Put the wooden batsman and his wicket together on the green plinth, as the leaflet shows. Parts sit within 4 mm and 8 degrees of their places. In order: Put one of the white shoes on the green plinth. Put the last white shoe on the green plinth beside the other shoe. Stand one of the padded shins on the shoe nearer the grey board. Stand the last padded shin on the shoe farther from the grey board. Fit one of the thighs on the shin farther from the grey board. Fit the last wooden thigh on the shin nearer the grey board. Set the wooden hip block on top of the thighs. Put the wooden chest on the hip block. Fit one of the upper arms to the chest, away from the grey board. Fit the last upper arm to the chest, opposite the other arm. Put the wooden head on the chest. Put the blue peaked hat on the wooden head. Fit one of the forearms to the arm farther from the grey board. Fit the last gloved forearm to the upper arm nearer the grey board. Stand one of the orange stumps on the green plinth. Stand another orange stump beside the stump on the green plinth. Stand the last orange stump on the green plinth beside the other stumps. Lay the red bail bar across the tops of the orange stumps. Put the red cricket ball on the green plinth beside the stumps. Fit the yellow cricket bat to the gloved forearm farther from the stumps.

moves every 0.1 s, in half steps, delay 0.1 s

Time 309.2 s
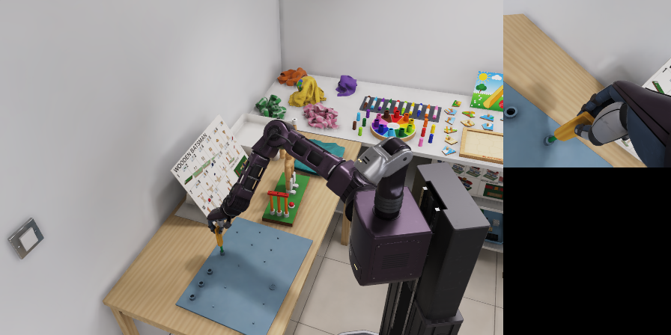C540 R449800522499600500410499544004t513531604i519548605m506547605r492534549l482534544e510707537

R502450499e503456503
R502452499e503456501
R501456497e501458502
R501456497r499501499l500501499e500458500
R501456497e500458500
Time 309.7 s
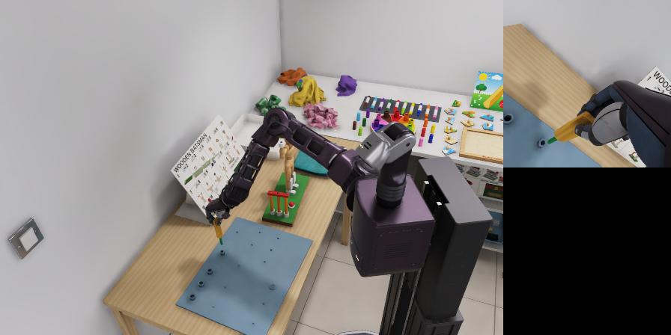C540 R449788522499600500410499544004t513531604i519548605m505547605r492535548l482534543e511696537

R502460499e500462500
R502462499e501462502
R501456497e500458500
R501456497e500458500
R501458497e501460502
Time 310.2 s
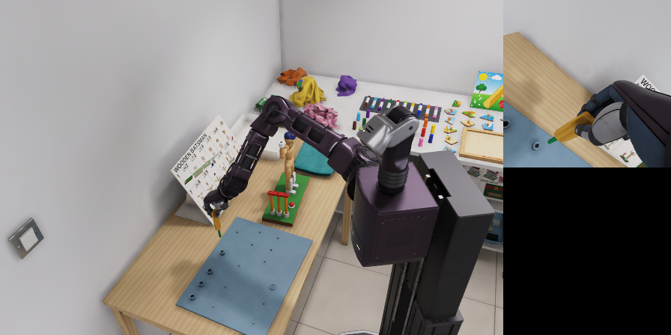C540 R449779522499600500410499544004t513531604i519548605m505547605r491535547l482535543e511687537

R502456499e501458502
R502450499e501454502
R503450497e500452500
R503450497e500454500
R501456497e500458500
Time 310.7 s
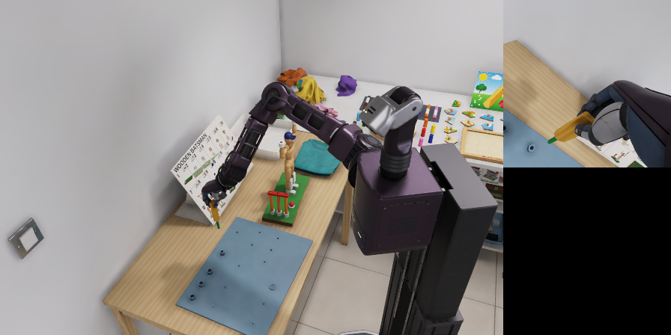C540 R449766522499600500410499544004t513531604i519548605m505547605r491535547l482535543e511674537

R501456497e500458500
R501456497e500458500
R501454497e501456502
R502454499e501456502
R502452499e500454500
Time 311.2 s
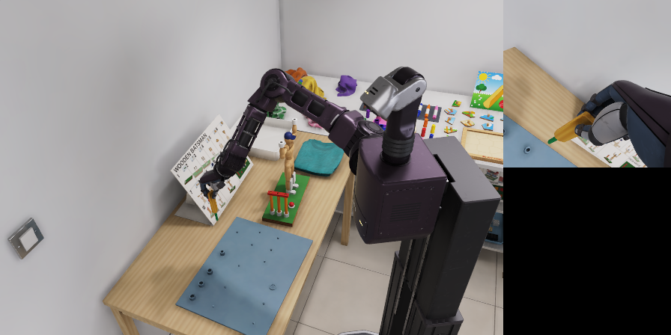C540 R449755522499600500410499544004t513531604i519548605m505547605r491535547l482535543e511663537

R501456497t500516494r500501500e500456500
R503456497e500458500
R501456497e501460502
R501462497e498462501
R502470499e496468499
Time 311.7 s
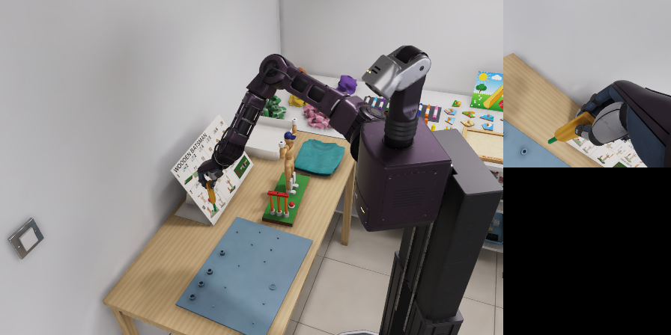C540 R449744522499600500410499544004t512531604i519548605m505547605r491536547l482535543e511652537

R503480497
hold
hold
hold
hold
R512486511
